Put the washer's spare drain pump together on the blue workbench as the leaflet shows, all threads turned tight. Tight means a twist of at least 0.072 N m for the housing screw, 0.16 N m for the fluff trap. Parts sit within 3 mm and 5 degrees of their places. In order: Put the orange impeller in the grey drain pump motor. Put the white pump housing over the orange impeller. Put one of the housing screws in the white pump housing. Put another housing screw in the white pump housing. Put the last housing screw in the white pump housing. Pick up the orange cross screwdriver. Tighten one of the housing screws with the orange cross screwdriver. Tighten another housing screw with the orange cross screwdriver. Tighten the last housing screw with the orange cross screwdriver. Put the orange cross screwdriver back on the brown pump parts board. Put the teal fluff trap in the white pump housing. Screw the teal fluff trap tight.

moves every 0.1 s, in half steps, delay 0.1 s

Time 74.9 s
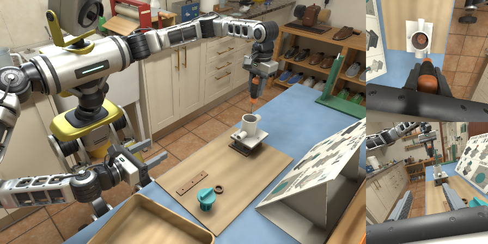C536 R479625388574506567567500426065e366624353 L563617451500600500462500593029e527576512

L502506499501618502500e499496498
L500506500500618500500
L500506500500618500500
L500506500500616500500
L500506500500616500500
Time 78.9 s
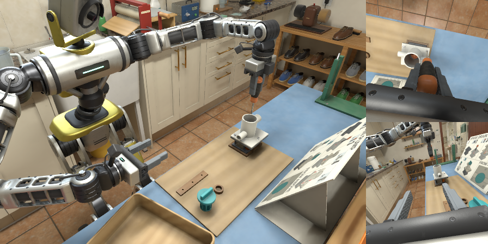C536 R479625388574506567567500426065e366624353 L563616450500600500569500572029e527576511

L500500500500384500500e497494503
L500500500500384500500
L500498500500386500500
L500500500500386500500
L500500500499384498500e499496503
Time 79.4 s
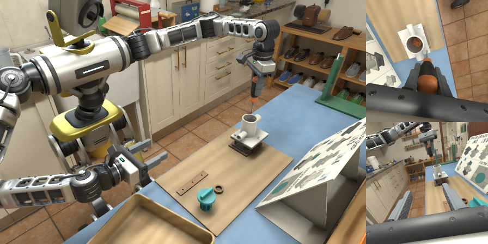C536 R479625388574506567567500426065e366624353 L563616450499600500470500595029e527575511

L501502502499392498500
L500506500500432500500
L500514500500482500500
L500510500500544500500
L500506500500590500500
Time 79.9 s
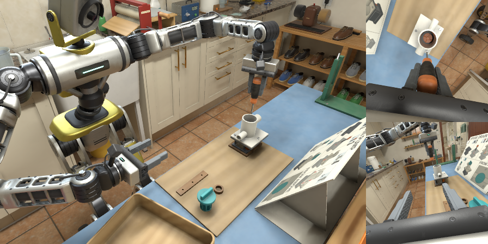C536 R479625388574506567567500426065e366624353 L563618450500600500417500556029e527575512

L500506500500612500500e499500503
L500506500500616500500
L500506500500618500500
L502506499501618502500
L502506499501618502500e502500495
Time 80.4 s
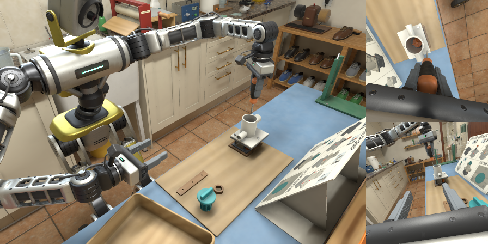C536 R479625388574506567567499426065e366624353 L563618450500600500504500600029e527576511

L500506500500618500500
L500506500500618500500
L500506500500616500500
L500506500500616500500e499500503
L500506500500618500500
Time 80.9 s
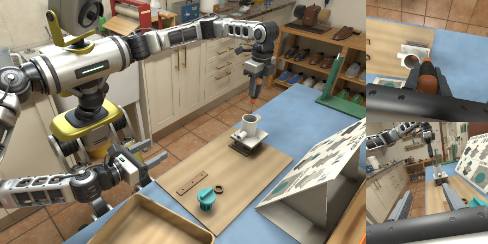C536 R479625388574506567567500426065e366624353 L563618450500600500590500544029e527576511

L502506499500618500500
L502506499500618500500
L502506499498618501500e498500505
L500506500498618501500
L500506500500618500500
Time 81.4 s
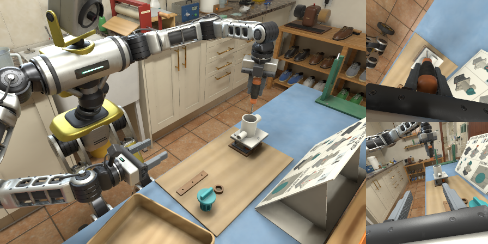C536 R479625388574506567567500426065e366624353 L563618451500600501587500451029e527577511

L500506500500618500500
L502506499499616503500
L502506499499616503500e499500503
L500506500500618500500
L500506500500610500500
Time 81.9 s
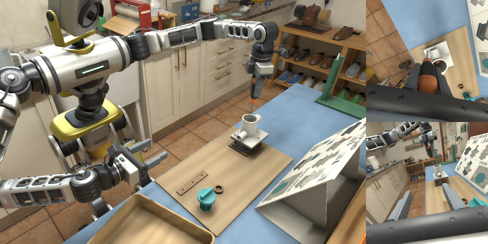C536 R479624388574506567567499426065e366624353 L563618451500600500489500401029e527577511

L500506500498570501500
L500506500498528501500
hold
hold
L500498500
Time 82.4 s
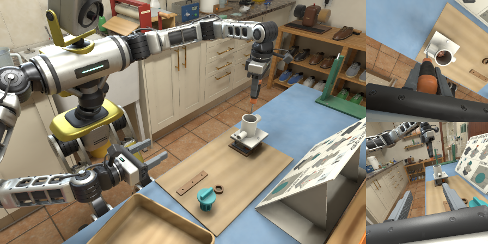C536 R479625388574506567567499426065e366624353 L563618451501600500450500414029e527578512

L500490500501494502500
L500490500500454500500e500490496
L499494498500410500500e499492498
L499498498500388500500
L500500500500384500500
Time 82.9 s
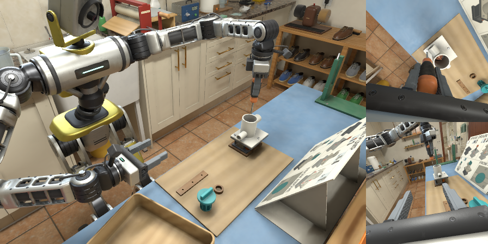C536 R479625388574506567567500426065e366624353 L563616451500600500491500400029e527577511

L500500500500386500500e501496497
L500500500500386500500
L500498500500384500500
L500500500500384500500e501496497
L500500500500386500500
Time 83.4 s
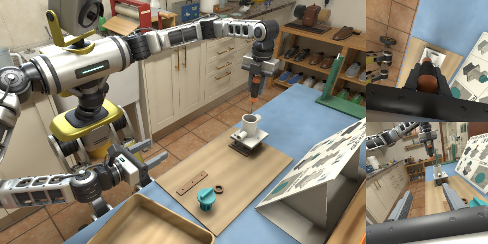C536 R479625388574506567567500426065e366624353 L563616451500600500583500445029e527577511

L500498500500386500500
L500500500500384500500e498494501
L500500500500384500500
L500498500500384500500
L500500500501384502500
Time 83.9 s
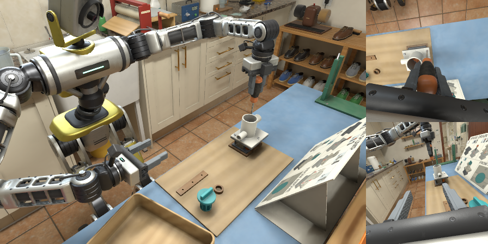C536 R479625388574506567567500426065e366624353 L563616450500600500589500547029e527575511

L500500500500386500500
L500500500500386500500e497492503
L500500500500384500500
L500498500500384500500
L500500500500384500500
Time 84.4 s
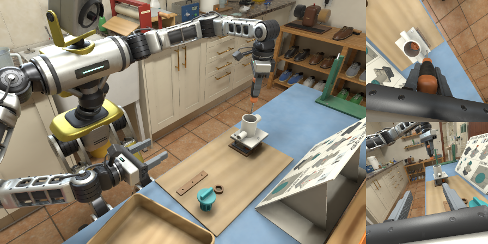C536 R479625388574506567567500426065e366624353 L563616450499600500491500600029e527575511

L501500502499384498500
L500500500499386498500e499496503
L500500500500394500500
L500506500500432500500
L500514500500482500500
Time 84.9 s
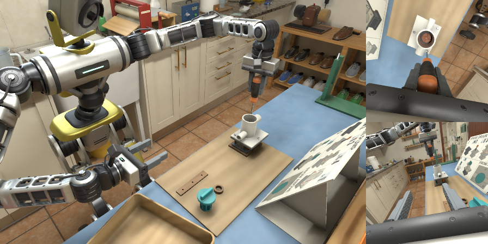C536 R479625388574506567567500426065e366624353 L563617450500600500415500552029e527575511

L500512500500544500500
L500506500500590500500
L500506500500612500500e499500503
L500506500500616500500
L500506500501618502500
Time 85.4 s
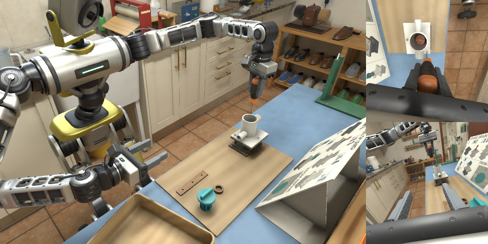C536 R479625388574506567567499426065e366624353 L563618451500600500472500596029e527575512

L502506499501618502500
L500506500500618500500e499500503
L500506500500618500500
L500506500500618500500
L502506499501616502500
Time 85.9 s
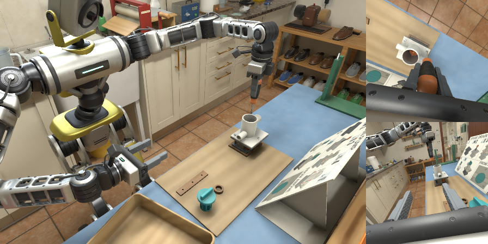C536 R479625388574506567567499426065e366624353 L563618451500600500564500577029e527576511

L500506500500616500500e499500503
L500506500500618500500
L500506500500618500500
L502506499501618502500
L500506500500618500500e502500499
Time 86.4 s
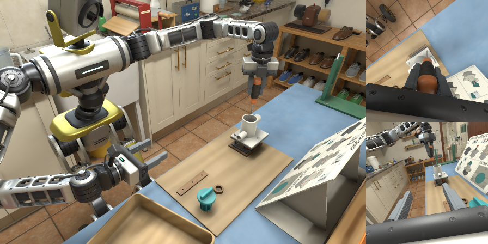C536 R479625388574506567567500426065e366624353 L563618450500600500598500482029e527576511

L500506500500618500500
L500506500498616501500
L502506499499616503500
L500506500500618500500e499500503
L500506500500618500500
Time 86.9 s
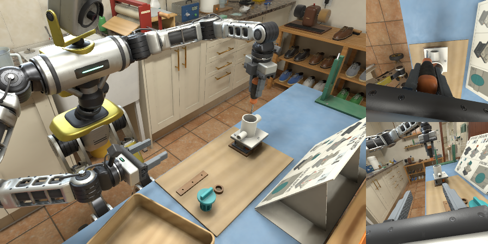C536 R479625388574506567567500426065e366624353 L563618451501600501521500402029e527577511

L500506500498618501500
L502506499499610503500
L500506500500570500500
L500506500500526500500
hold
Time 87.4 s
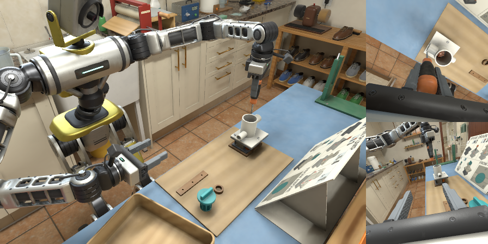C536 R479625388574506567567500426065e366624353 L563618451501600500450501413029e527578511

hold
L500498500
L500490500500494500500
L500488500500454500500e499490498
L499494498500410500500e499490498
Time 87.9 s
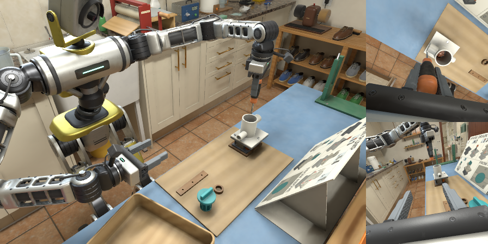C536 R479625388574506567567500426065e366624353 L563617451501600500455500411029e527578511

L499500498500390500500
L500500500500386500500
L500500500500384500500
L500498500500384500500e498494501
L500500500500386500500
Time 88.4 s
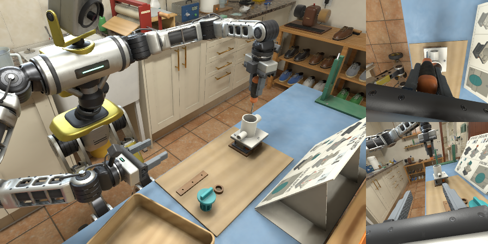C536 R479625388574506567567500426065e366624353 L563617451500600500553500415029e527577511

L500498500500386500500
L500500500500384500500
L500500500500384500500e498492501
L500500500500384500500
L500498500500384500500
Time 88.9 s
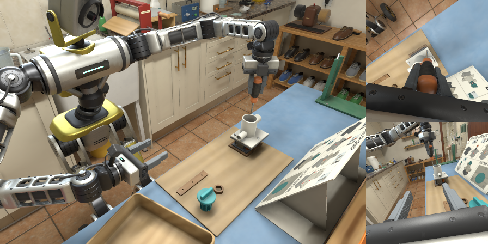C536 R479625388574506567567500426065e366624353 L563617451500600500600500506029e527576511

L500500500500386500500
L500500500500386500500
L500500500500384500500e497494503
L500500500500384500500
L500498500500384500500
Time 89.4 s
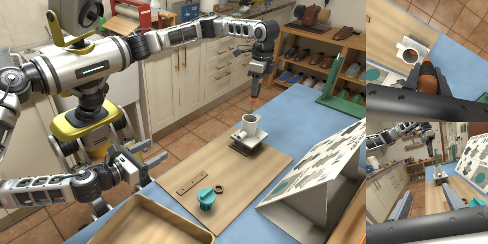C536 R479625388574506567567500426065e366624353 L563617451500600500543500590029e527575511

L500500500500384500500
L500500500499386498500
L500500500499386498500e499496503
L500500500500384500500
L500500500500392500500
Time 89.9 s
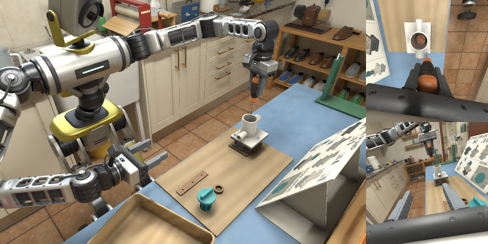C536 R479625388574506567567500426065e366624353 L563617450500600500441500581029e527575511

L500508500500432500500
L500514500500484500500
L501510502500544500500e499498503
L500506500500590500500e500496500
L500506500500612500500
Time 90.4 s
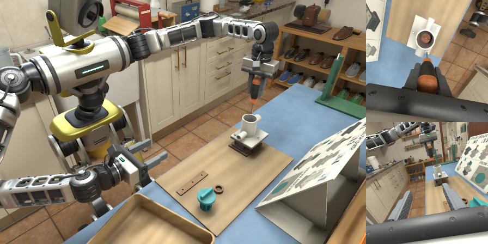C536 R479625388574506567567499426065e366624353 L563618451500600500435500576029e527575512

L500506500500616500500
L500506500500618500500
L502506499501618502500e498500501
L502506499501618502500
L500506500500616500500
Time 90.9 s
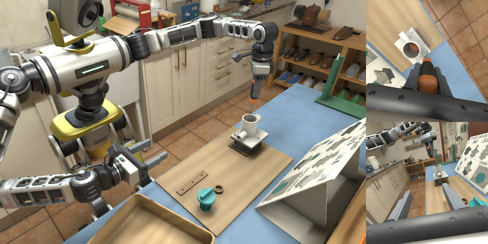C536 R479625388574506567567500426065e366624353 L563618450500600500526500597029e527576511

L500506500500616500500
L500506500500618500500e499500503
L502506499500618500500
L500506500500618500500
L502506499500618500500
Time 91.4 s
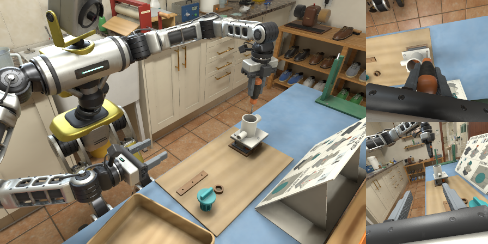C536 R479625388574506567567500426065e366624353 L563618450500600500599500514029e527576511

L500506500500618500500
L502506499501618502500e501498497
L502506499499618503500
L500506500498616501500
L500506500498616501500
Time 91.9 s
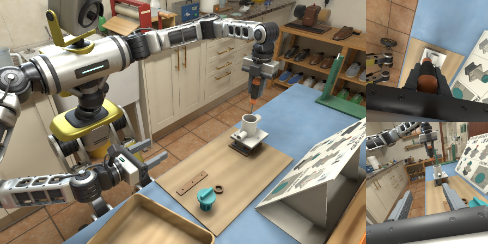C536 R479625388574506567567499426065e366624353 L563618451500600500559500420029e527577511

L500506500500618500500e499500503
L500506500500618500500
L500506500500618500500
L500506500501610502500
L500506500501570502500
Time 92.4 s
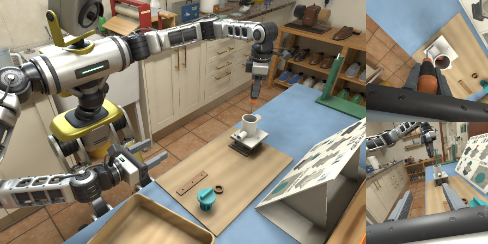C536 R479625388574506567567500426065e366624353 L563618451501600500460501408029e527578511

hold
L500506500498506501500
hold
hold
L500496500
L500490500501494502500
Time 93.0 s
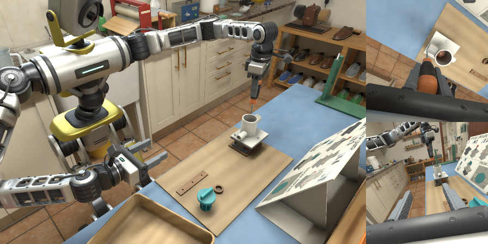C536 R479625388574506567567499426065e366624353 L563618451501600500450500414029e527578512

L500490500500454500500e499490498
L499494498500410500500e499490498
L500498500500390500500
L500500500500386500500
L500500500500384500500
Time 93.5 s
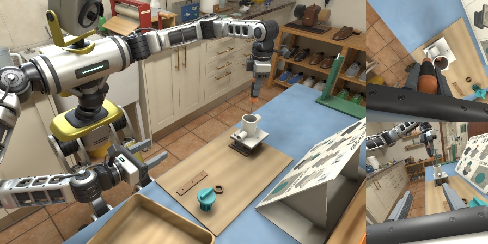C536 R479625388574506567567500426065e366624353 L563617451500600500502500400029e527577511

L500500500500384500500e498494501
L500500500500384500500
L500498500500384500500
L500500500500386500500
L500500500500386500500e501494497
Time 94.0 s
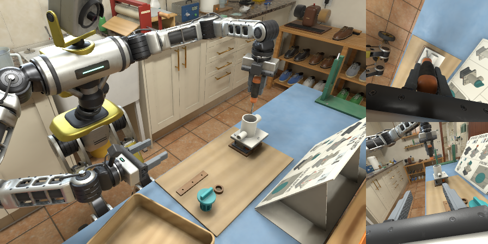C536 R479625388574506567567500426065e366624353 L563617451500600500589500454029e527576511

L500500500500384500500
L500498500500384500500
L500500500500384500500
L500500500500384500500e498492501
L500500500500386500500
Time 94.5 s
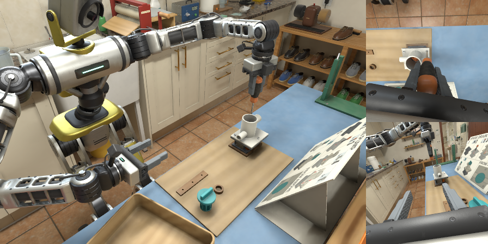C536 R479625388574506567567500426065e366624353 L563617451500600500576500565029e527575511

L500498500498386501500
L500500500500384500500
L500500500500384500500
L500500500500386500500e497494503
L500500500500386500500
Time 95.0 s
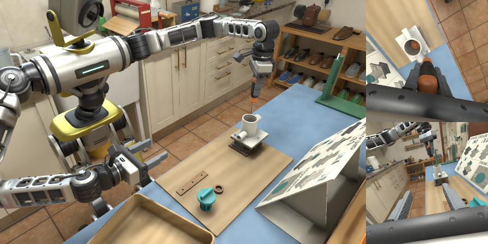C536 R479625388574506567567500426065e366624353 L563617450500600500491500600029e527576511

L500498500500384500500
L500500500500392500500
L501508502500432500500
L500514500500482500500
L500510500500538500500e499498503
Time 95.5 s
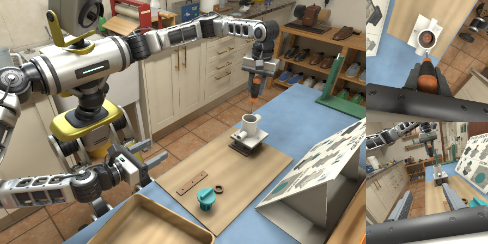C536 R479625388574506567567500426065e366624353 L563617451500600500415500553029e527575511

L500504500500582500500e501496497
L500506500500602500500
L500504500500606500500
L500504500500606500500
L500504500500606500500e500500500
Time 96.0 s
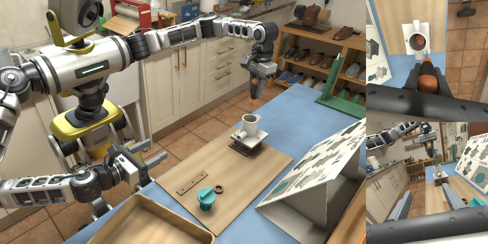C536 R479625388574506567567500426065e366624353 L563618451500600500475500597029e527576512

L502504499500606500500
L502504499500606500500
L500504500500606500500
L500504500500608500500e500498500
L500504500500608500500
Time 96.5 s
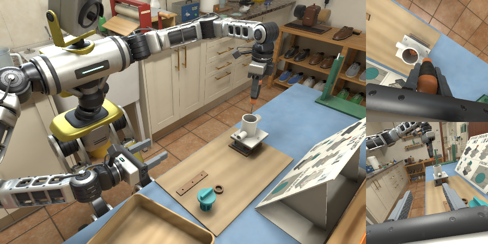C536 R479625388574506567567500426065e366624353 L563618451500600500558500582029e527576511

L500504500500606500500
L500504500500606500500
L500504500500606500500
L500504500500606500500e500498500
L500504500500608500500
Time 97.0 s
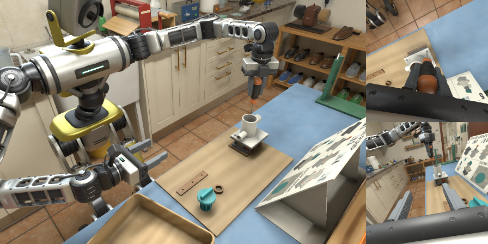C536 R479625388574506567567500426065e366624353 L563618451500600500600500499029e527577511

L499504498500608500500
L500504500501602502500
L500504500501566502500
L500504500501528502500
hold
